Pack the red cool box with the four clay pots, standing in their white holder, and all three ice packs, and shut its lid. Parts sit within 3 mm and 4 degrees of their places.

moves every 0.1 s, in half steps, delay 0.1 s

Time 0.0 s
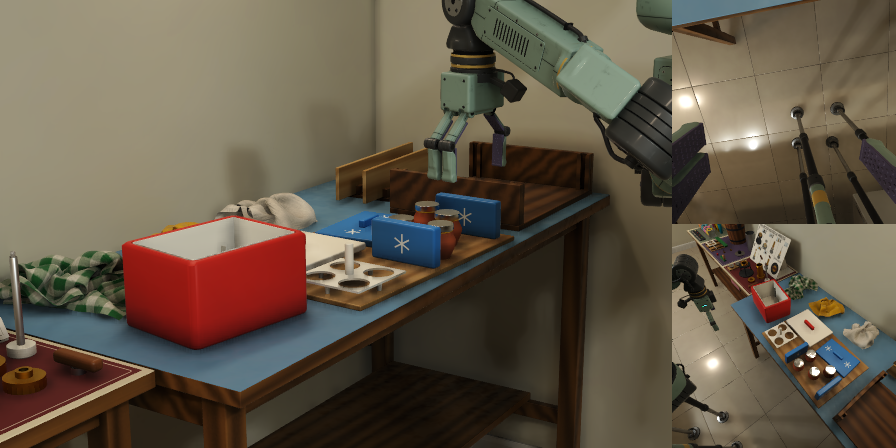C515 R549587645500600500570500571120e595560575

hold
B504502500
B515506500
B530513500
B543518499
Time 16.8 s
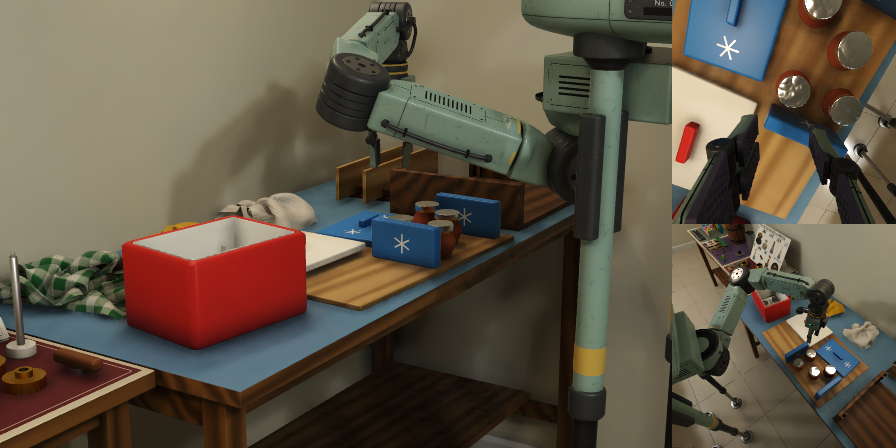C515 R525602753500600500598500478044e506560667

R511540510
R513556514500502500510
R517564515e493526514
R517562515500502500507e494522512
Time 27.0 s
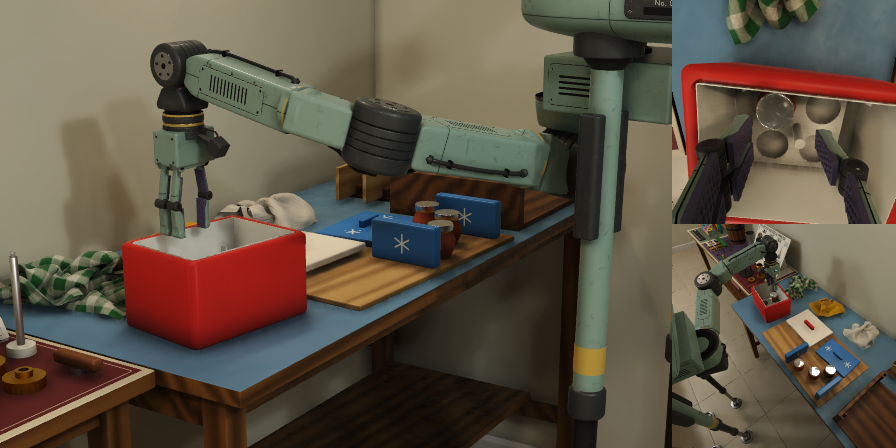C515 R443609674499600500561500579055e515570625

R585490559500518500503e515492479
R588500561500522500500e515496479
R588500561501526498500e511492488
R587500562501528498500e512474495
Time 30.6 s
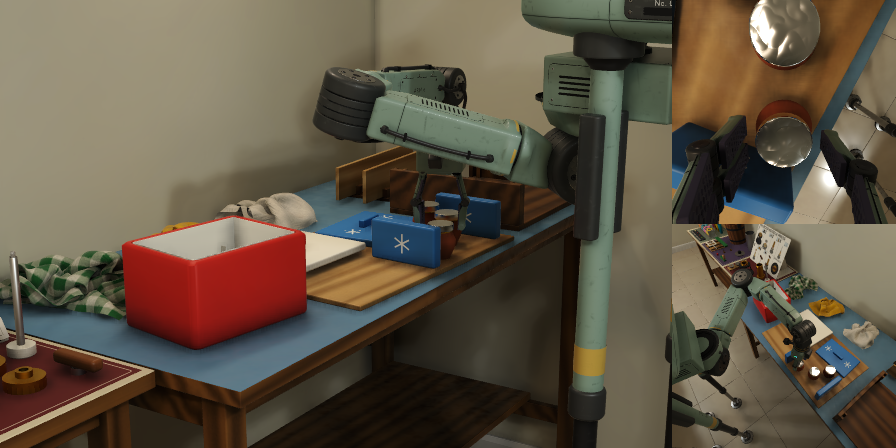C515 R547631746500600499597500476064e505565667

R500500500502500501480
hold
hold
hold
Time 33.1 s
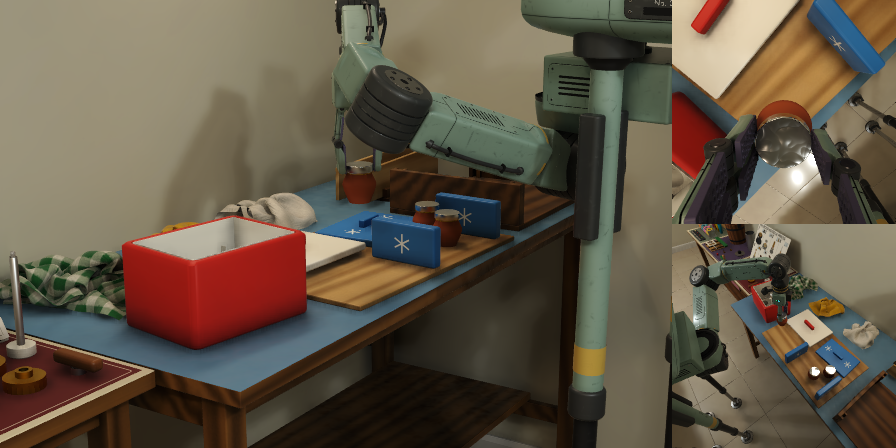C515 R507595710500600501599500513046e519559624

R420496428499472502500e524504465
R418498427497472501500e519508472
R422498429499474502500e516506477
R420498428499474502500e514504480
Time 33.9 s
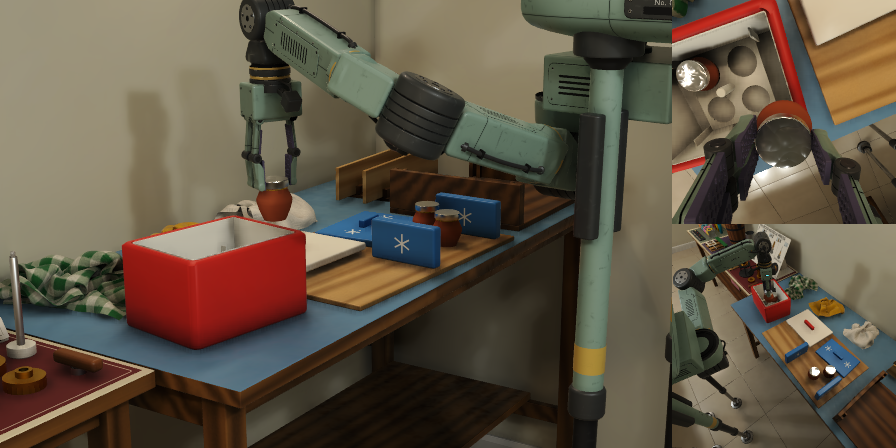C515 R473594678501600501587499550046e528561612

R423498432499484502500e492502507
R429500437499486502500e490502511
R446500452499490502500e489502512
R464500470499494502500e493500510
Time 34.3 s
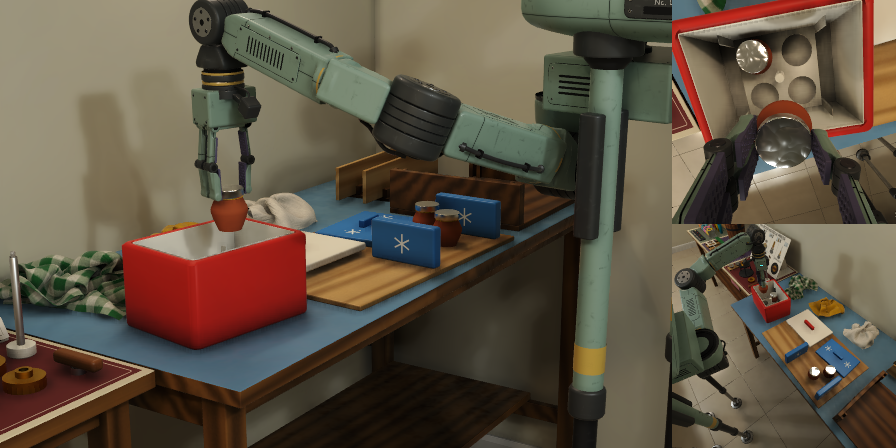C515 R457594663501600501580499560046e526561613

R483498489
hold
hold
hold
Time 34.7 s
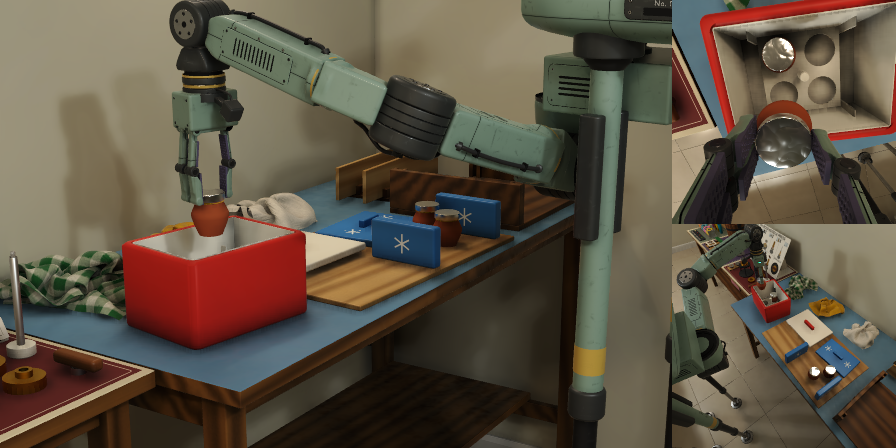C515 R452594659500600500578500563046e525561614

hold
hold
R500508500
R502520501
R500536500
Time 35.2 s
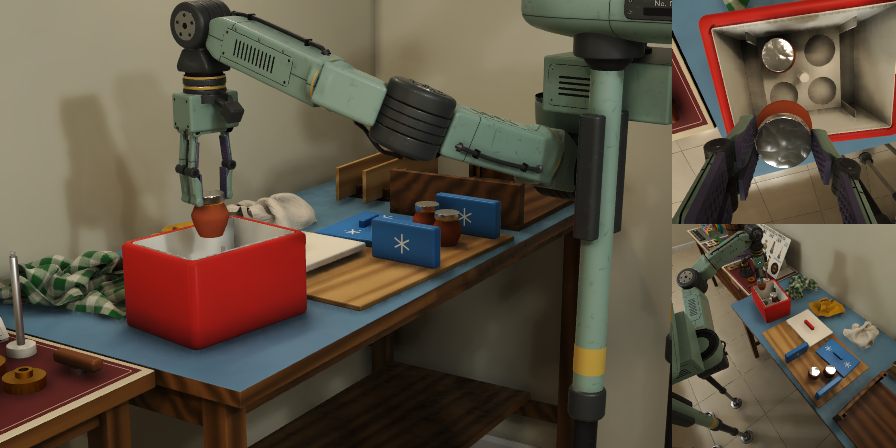C515 R452596659500600500578500563046e525562614

R500550500
R500562500e504530484
R500570500e504532484
R500570500e503532486
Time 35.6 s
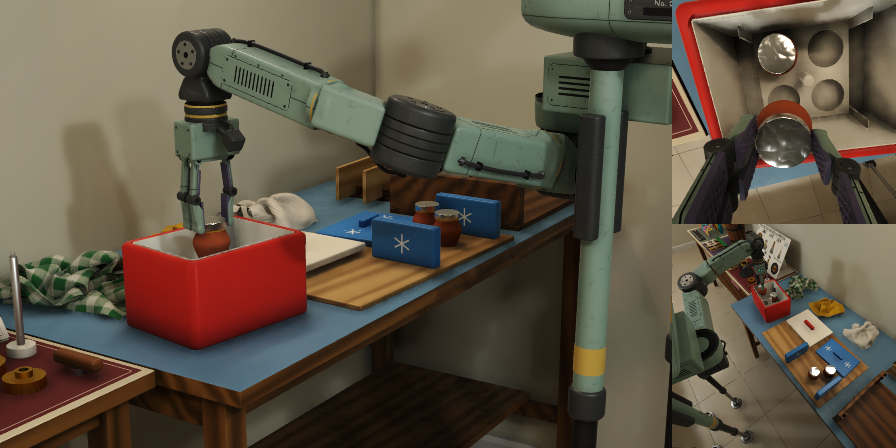C515 R452607659500600500578500563046e525567612

R500574500e503538486
R500566500e505534487
R500562500499500502500e503528490
R500544500
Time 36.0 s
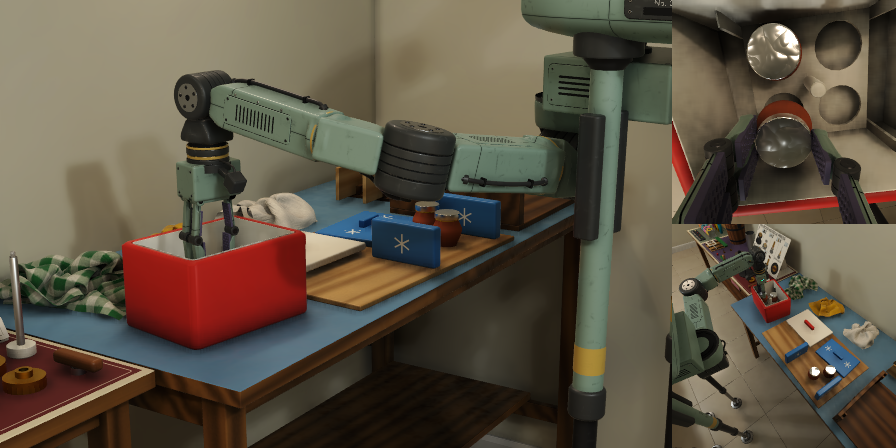C515 R452622659500600500578500563046e526575609

R502530501
R500518500
R501516498
hold
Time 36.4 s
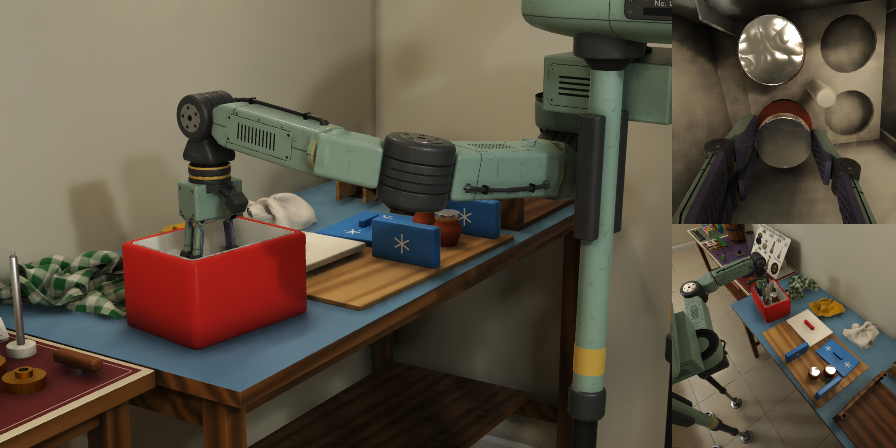C515 R452629659499600500578501563046e526578608

R500502500
hold
hold
R500502500500500500510
R500502500500500500508
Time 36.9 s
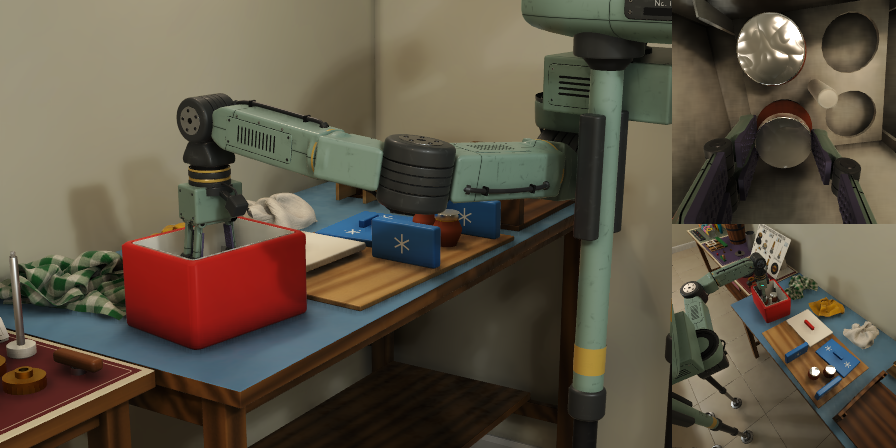C515 R452629659499600500578501563047e526579608

hold
hold
R500492500
R500478500
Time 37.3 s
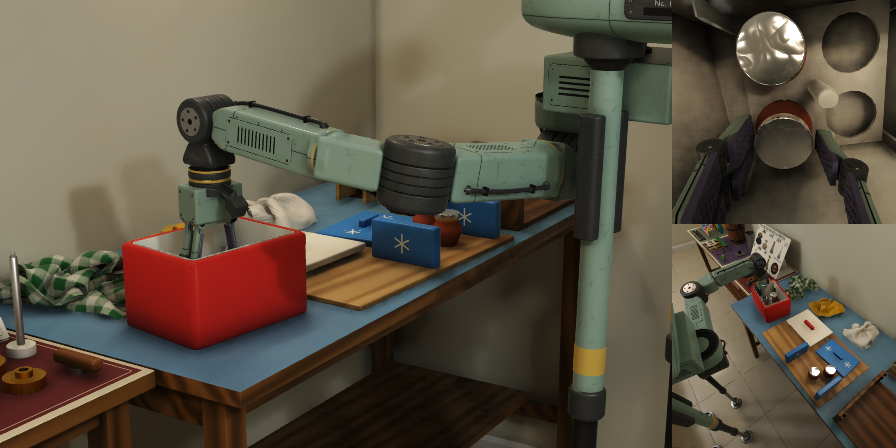C515 R452629659499600500578501563055e526579608

R500452500
R500424500e500460509
R508410511e501452512
R523416525500498500500e504456509
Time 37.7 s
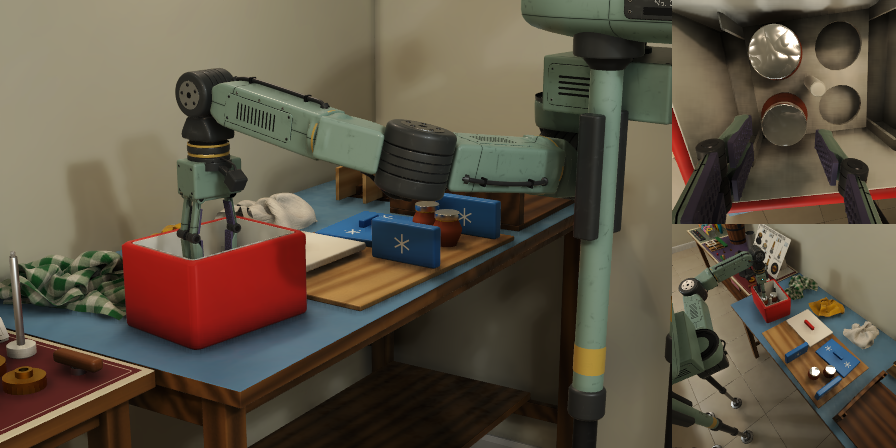C515 R452617659499600500578501563055e526574609

R542440546e506466505
R560468567e505478503
R571490576501498498503e501490503
R574498580e497492505
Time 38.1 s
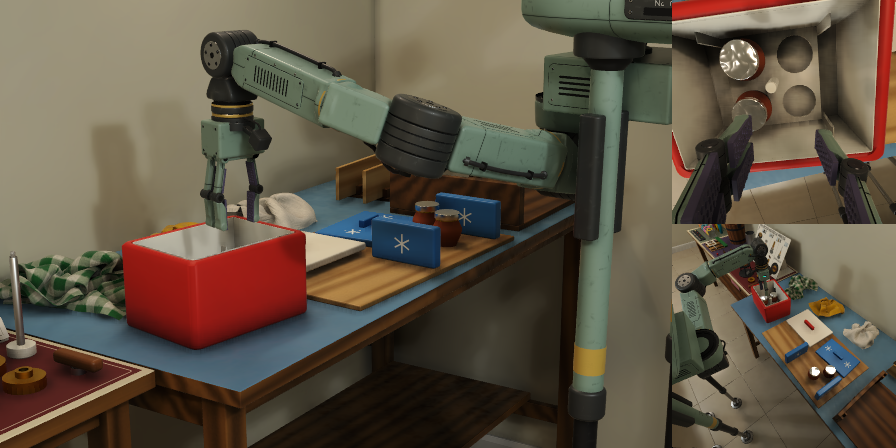C515 R462607671499600500577501563055e527567610

R573502577501498498500e495490511
R574504580501498498500e490492515
R576506581501496498500e487488520
R576508581501496498500
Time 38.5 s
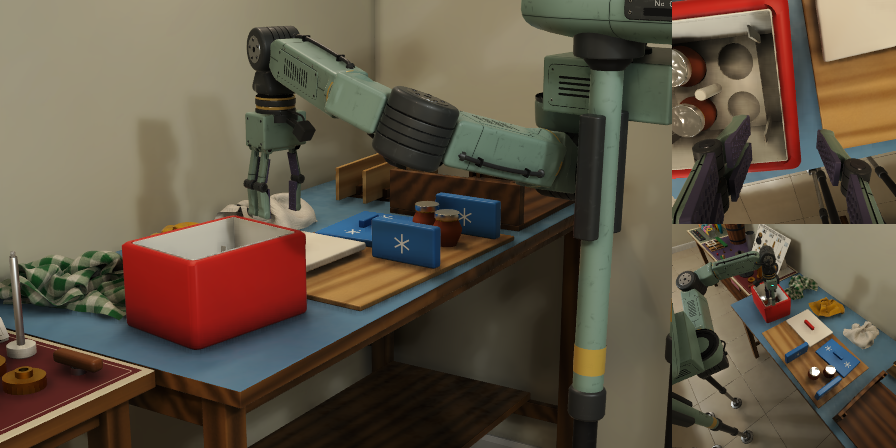C515 R478607687499600500576501565058e526565612

R574510580
R572512579501496498500e477488536
R574512580501496498503e477484540
R576514581e476482548
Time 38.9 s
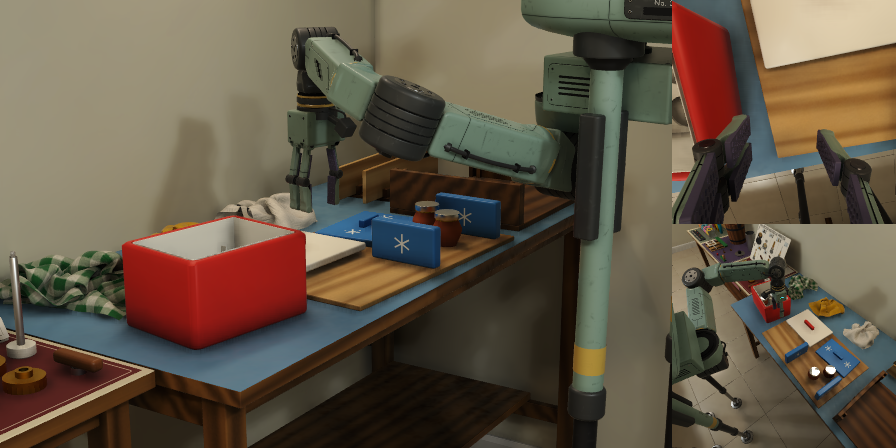C515 R494609704499600499574501567058e522562618

R574514580501498498500
R572514579501496498500
R574516580e473484567
R574516580502496501500e473488571
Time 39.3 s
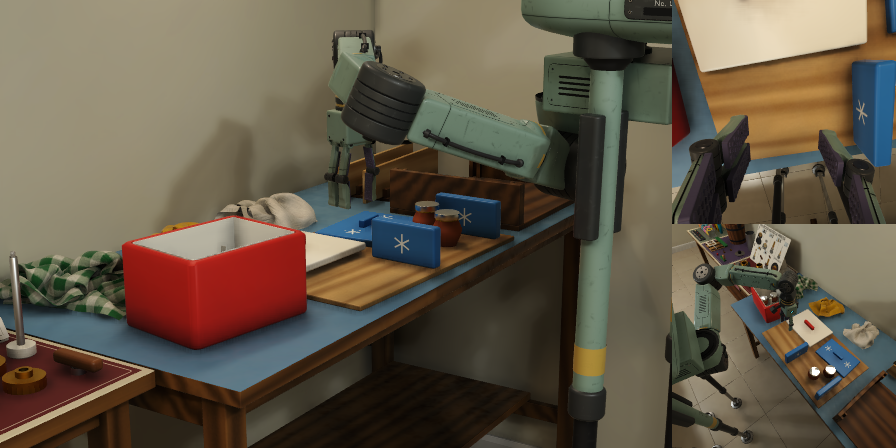C515 R509612721500600499573501569061e516559630

R576514581e470498581
R574514580501496498500e470506586
R574516580501496498503e473510594
R572516579501498498503e481504596
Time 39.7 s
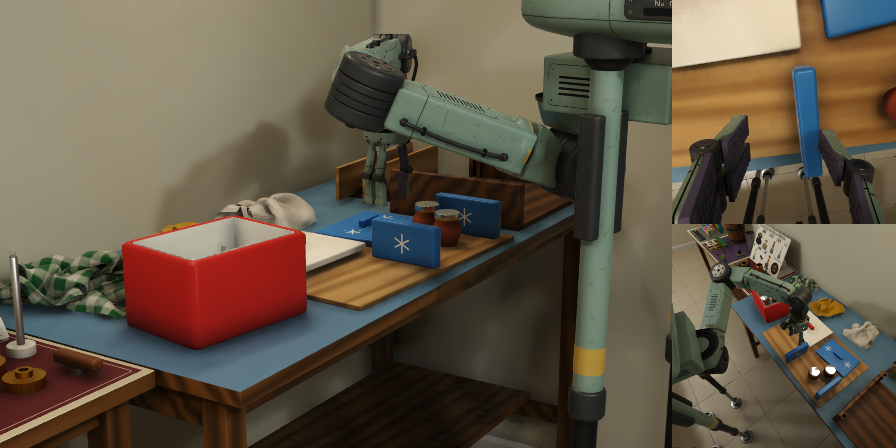C515 R525615738500600499571501571061e510557647

R574514580503498499500e482514601
R574514580e485526609
R571514576500498500500
R569514576
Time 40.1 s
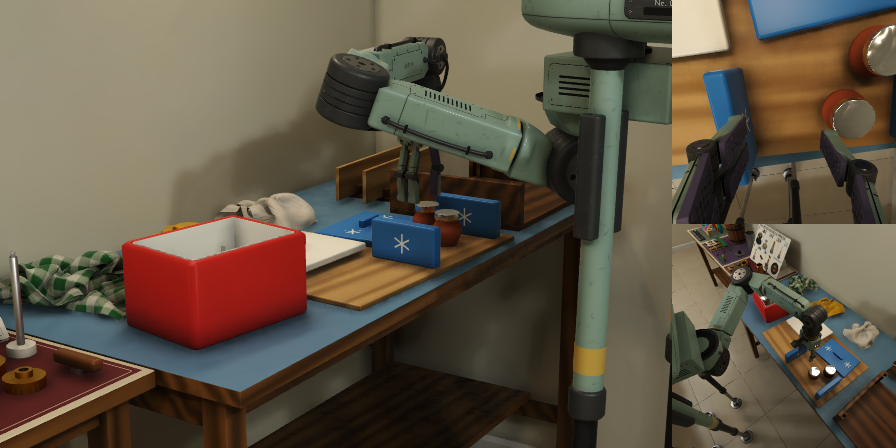C515 R541618755500600500570500572064e506560669

R558510563503498499500
R539508542
R520504522
hold
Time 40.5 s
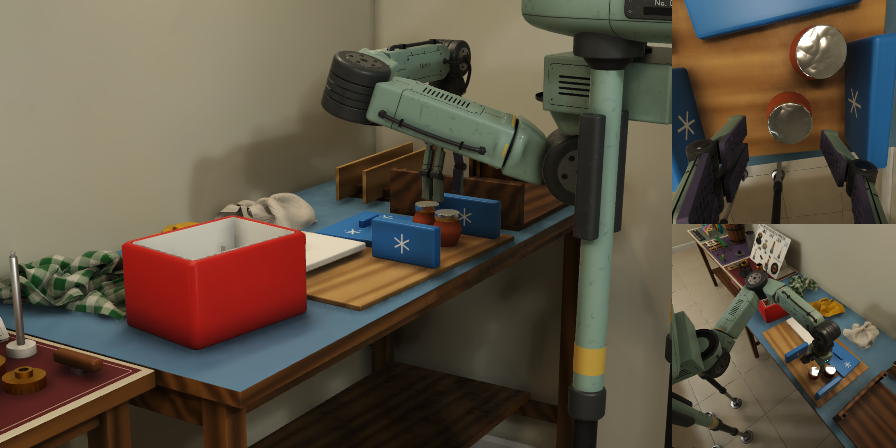C515 R552620767500600500569500572064e508561688

R499500502500500500500
R498500499
hold
R500506500
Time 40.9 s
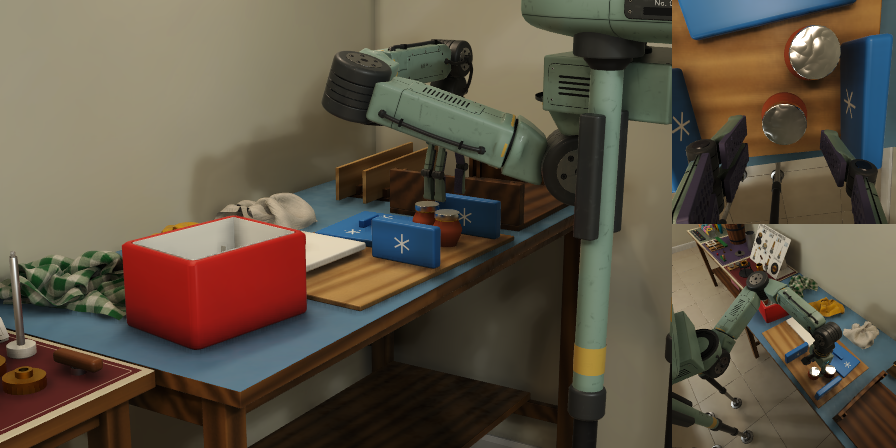C515 R552621767500600500569500572064e508561688

R500514500
R500528500e498504499
R500538500
R500540500
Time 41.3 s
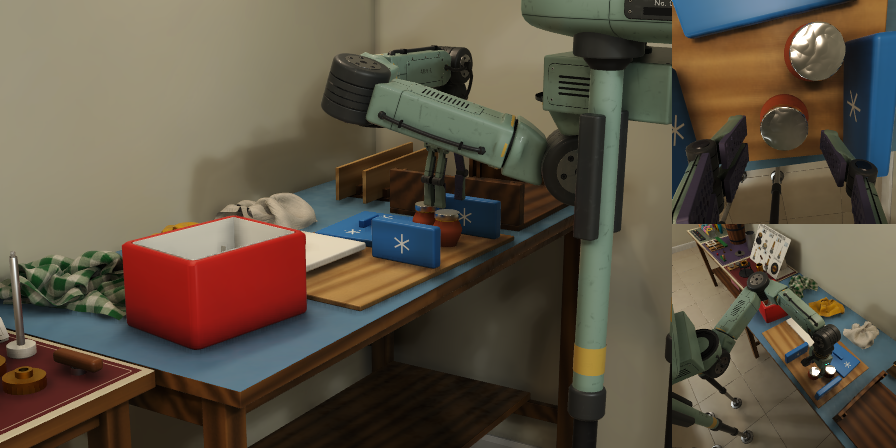C515 R552625767500600500569500572064e508562688

R500532500
R500522500
hold
hold
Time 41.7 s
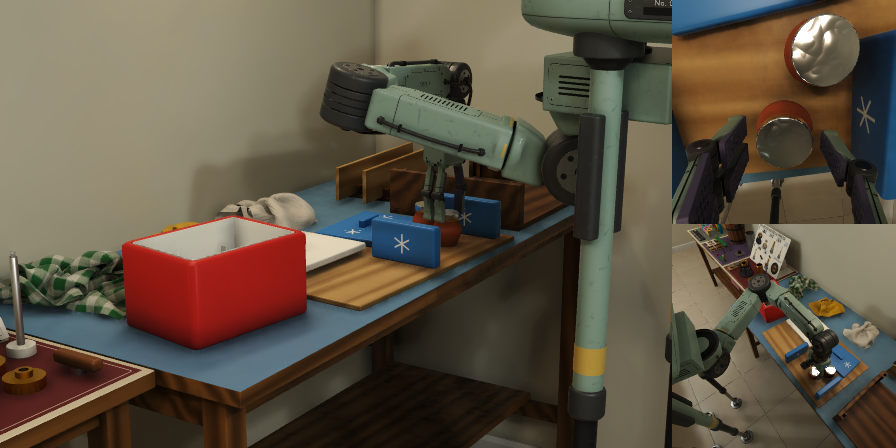C515 R552631767500600500569500572064e507565689

R500500500500500500480
hold
R500500500
hold
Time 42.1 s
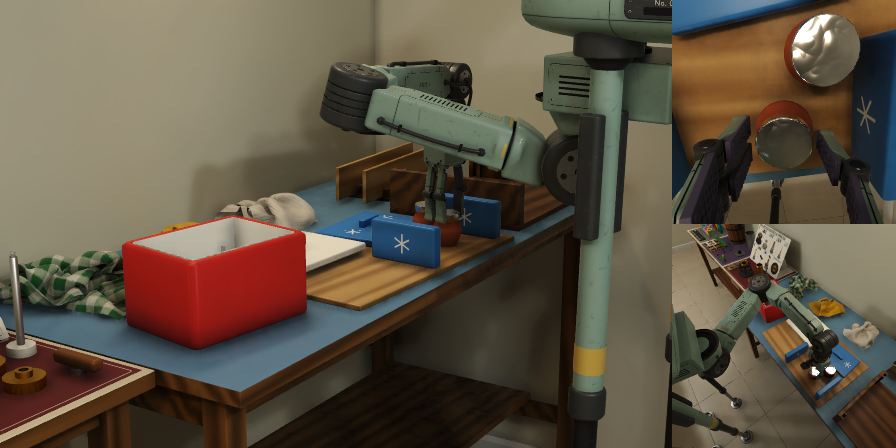C515 R552631767500600500569500572053e507565689

hold
hold
R500496500
R500484500500500500495
R496468495
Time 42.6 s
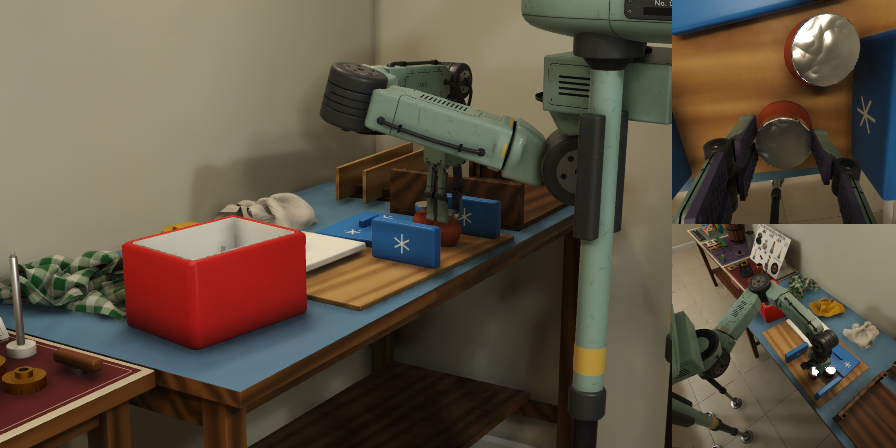C515 R552631767500600500569500572047e507565689

R480448483
R462432469e499474450
R448426458e500472435
R439430449e500476426
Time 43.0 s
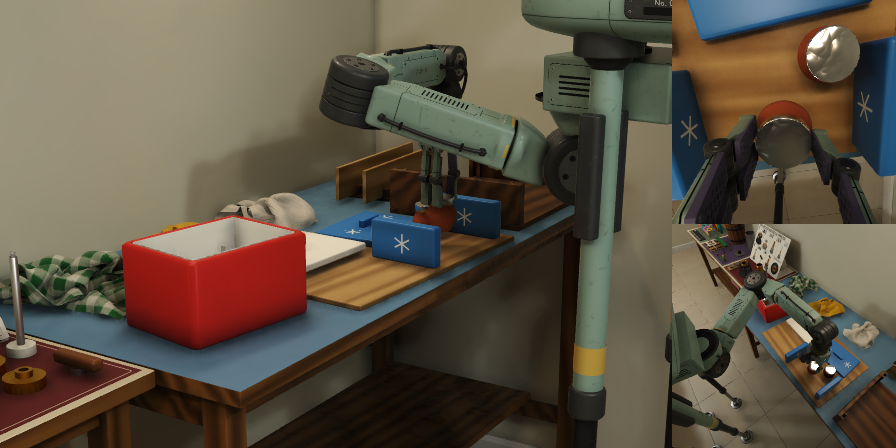C515 R548621764500600500569500572046e507561683

R433436446e500484424
R430438444e503488428
R427442440e506492427
R426448438e508496428
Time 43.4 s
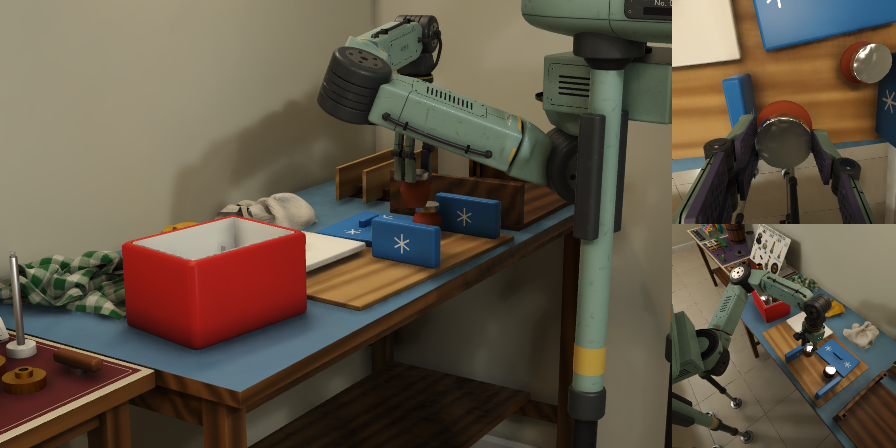C515 R534606753500600500569499572046e507558667

R423458436e508502432
R418466436e508506435
R419474434e509510437
R419482434e510514440
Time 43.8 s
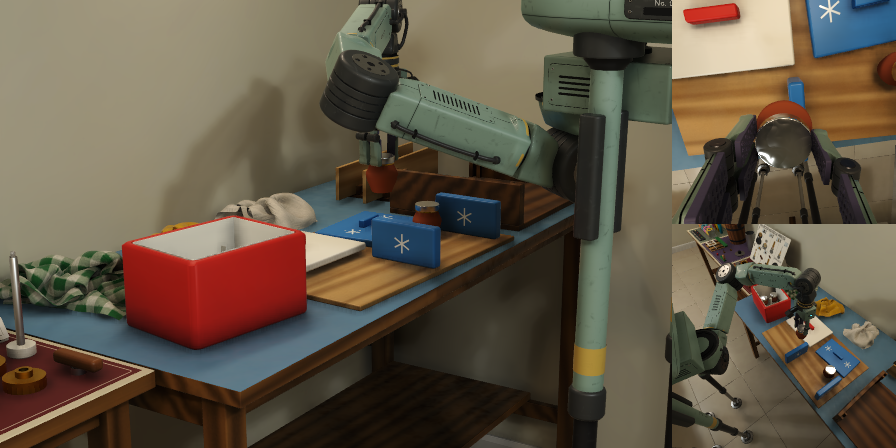C515 R516596737500600500569499572046e509559648

R415490432e514510442
R415496430e524490440
R417498433e524488447
R415498432e518500455
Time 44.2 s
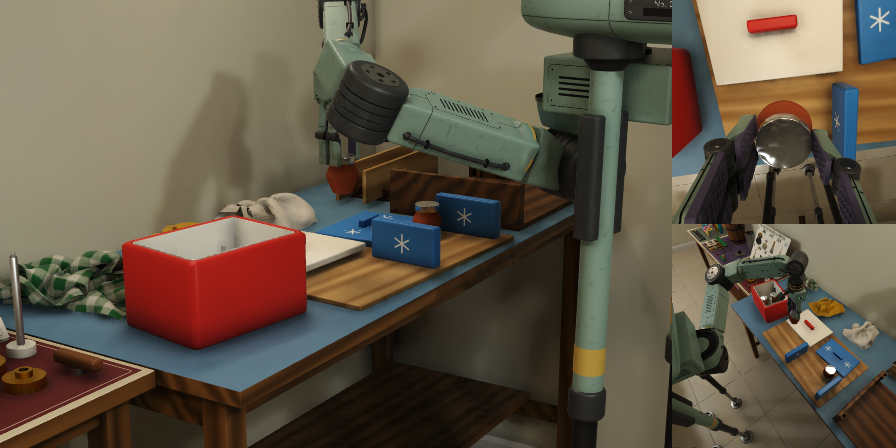C515 R498594723501600500569500572046e513559636

R416500431e512512463
R416500431e509514469
R415500432e515494474
R417500433e518482478
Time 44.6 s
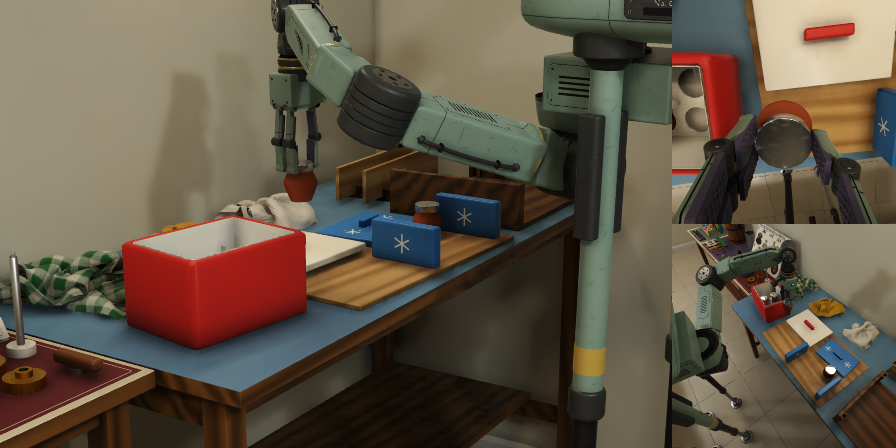C515 R482594710501600500569499572046e515561630

R415500432e512490486
R417500433e504502493
R417500433e498506499
R425498440e496506503
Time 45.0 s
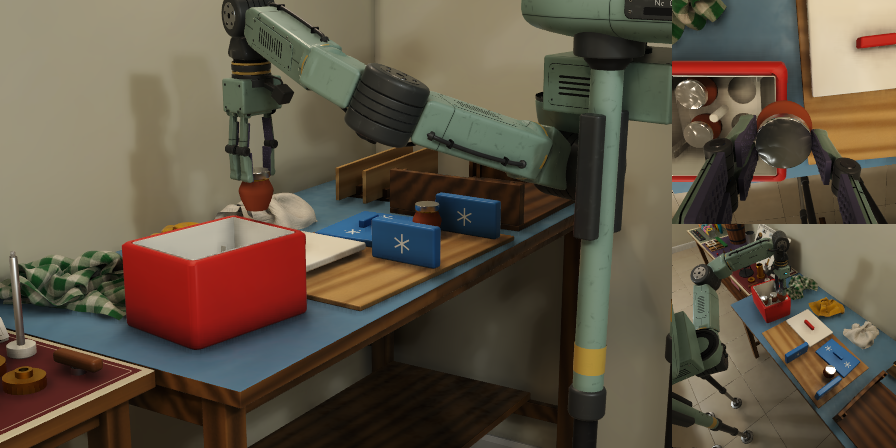C515 R464594696501600500569499572046e517559627

R442498455e494504508
R464500473e497502505
R484500487
hold
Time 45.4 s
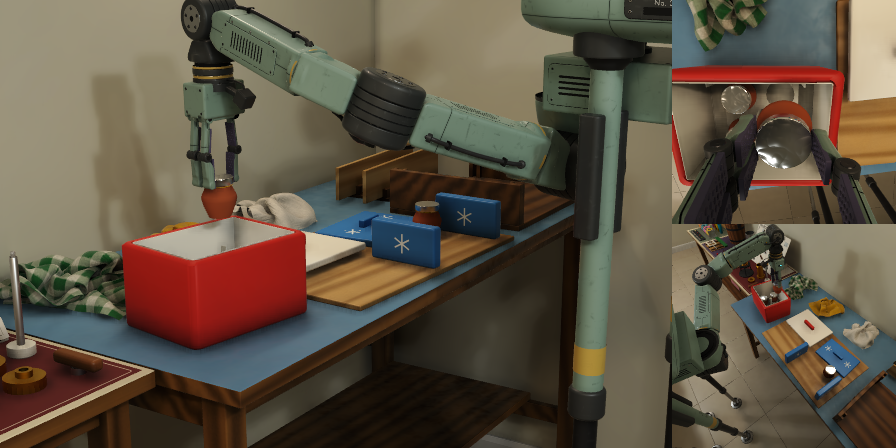C515 R452594685501600500569499572046e516561628

R499498502
hold
R499502502
R500508500
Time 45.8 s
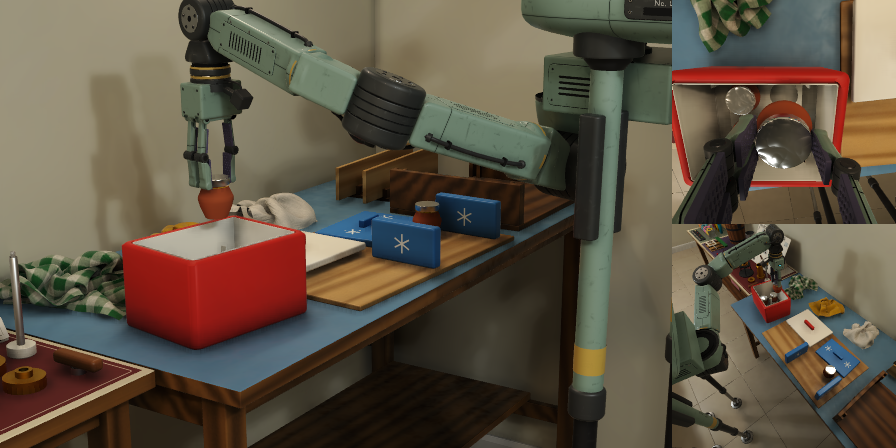C515 R451594685500600500569500572046e516561628

R500520500
R500534500501500503500
R500548500
R501560498e499528484
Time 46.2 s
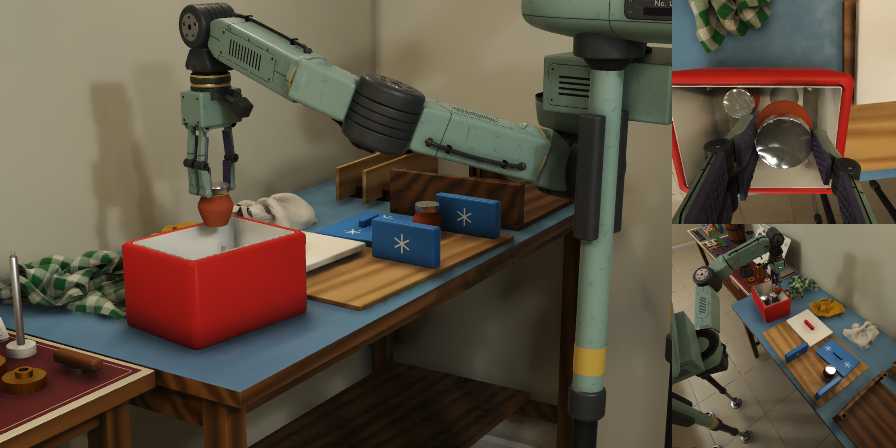C515 R451599685499600500569501572046e516563627

R500568500e498530486
R502574501e498534486
R500572500e500532487
R501570498
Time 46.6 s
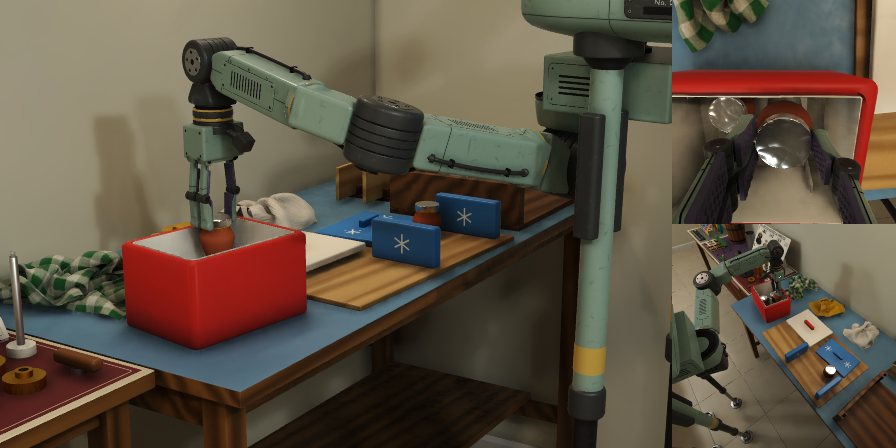C515 R451615685499600500569501572046e516571623

R500560500
R500546500
R500530500
R500520500
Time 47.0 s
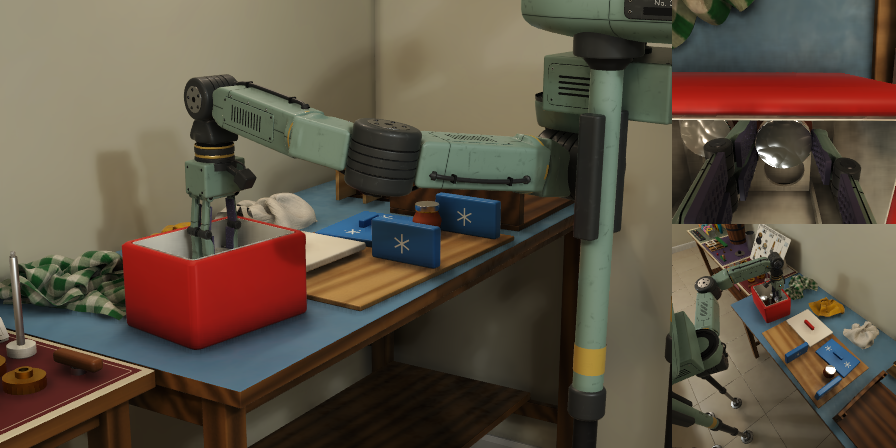C515 R451626685499600500569500572046e516576622

R502516501
hold
R500502500
hold
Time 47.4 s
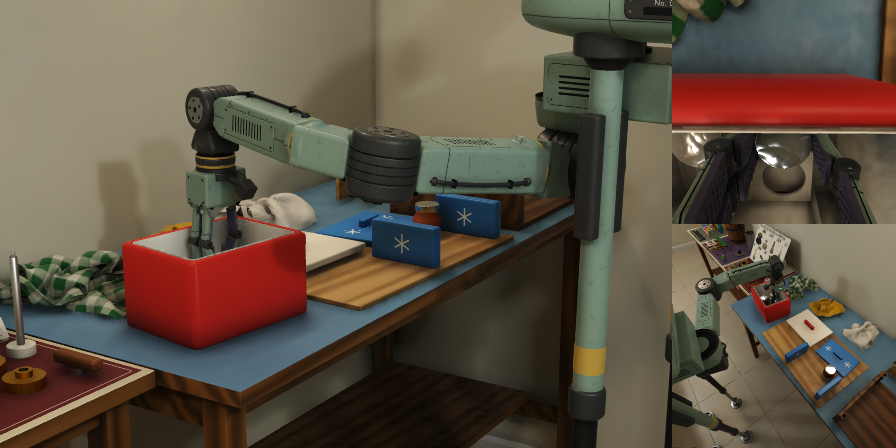C515 R451629685499600500569501572047e516578621

hold
R500502500500500500510
R500502500500500500508
hold
